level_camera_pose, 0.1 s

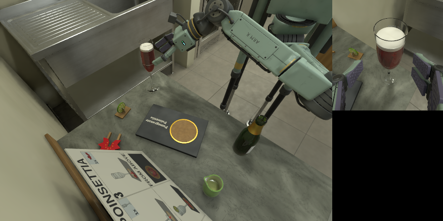R -43 382 557, -77 62 11, 14 0 99, 87. Base. Camera 1434, -3 80 60, 100 4 0
R489595389423562511514500599087 B500500500

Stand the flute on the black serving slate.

R487596391422561511514500599087
